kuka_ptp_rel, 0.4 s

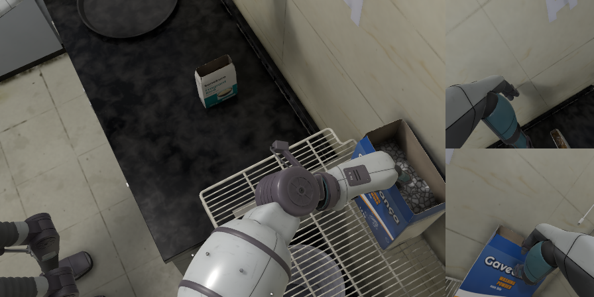R joints 141 61 -119 97 -139 48 -105, 897 -439 466, 44 -10 -89, 87 -22 45, 1, tips 21 43 153, 30 63 153, 7 66 154. L joints 96 34 -44 96 47 -99 40, 835 173 477, 0 0 -100, -100 0 0, 119, tips 21 13 152, 30 -130 154, 6 -130 154. Torso joints 469. Camera 523 -638 1411, 13 40 -91, 89 -45 -7

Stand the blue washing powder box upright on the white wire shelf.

R: PTP_REL {A1 -2.19, A2 -0.45, A3 0.45, A4 -0.84, A5 -3.31, A6 -1.17, A7 2.79}
R: GRIP(0.0)
R: SET_thumb({thumb_x 1.4, thumb_y 0.6, thumb_z 0.7})
R: SET_index({index_x -0.1, index_y 0.5, index_z 1.6})
L: PTP_REL {A1 0.01, A2 -0.03, A3 -0.03, A4 -0.08, A5 -0.02, A6 0.02, A7 -0.02}
